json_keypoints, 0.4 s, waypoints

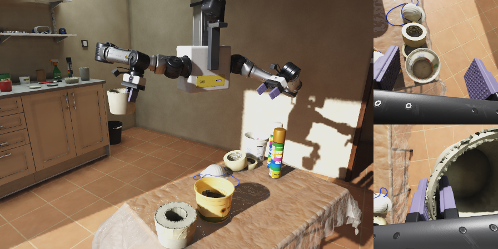R 302 -572 1069, 7 -32 -94, -88 -47 9, 14. L 467 81 1063, -14 -78 -61, -99 17 2, 94. Base. Camera 1392 -882 1308, -83 46 -31, 48 88 0
{"right": {"points": [293.4, -534.1, 1182.8, 316.5, -564.6, 1067.8, 287.0, -580.3, 1070.9]}, "left": {"points": [484.6, 175.1, 1135.8, 411.1, 90.7, 1064.2, 523.5, 71.7, 1062.0]}, "base": [0.0, 0.0, 0.000]}

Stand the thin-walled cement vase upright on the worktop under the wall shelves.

{"right": {"points": [294.2, -533.4, 1184.7, 309.8, -568.1, 1070.5, 292.2, -577.4, 1072.6]}, "left": {"points": [484.0, 174.2, 1135.6, 410.6, 89.6, 1064.0, 523.0, 70.8, 1061.9]}, "base": [-106.3, -51.1, -0.140]}
